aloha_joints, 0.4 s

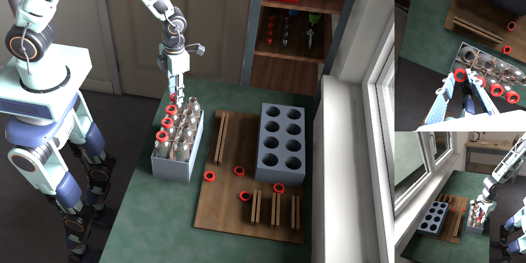R joints -5 26 16 124 -13 31 -10, 403 129 195, 0 0 -100, 64 -77 0, 35. Torso joints 452. Base. Camera 669 -811 1101, -13 65 -75, 98 21 1
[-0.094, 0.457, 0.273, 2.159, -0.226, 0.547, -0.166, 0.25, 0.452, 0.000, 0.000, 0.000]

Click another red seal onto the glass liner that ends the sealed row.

[-0.106, 0.487, 0.260, 2.160, -0.240, 0.519, -0.154, 0.18, 0.451, 0.000, 0.000, 0.000]
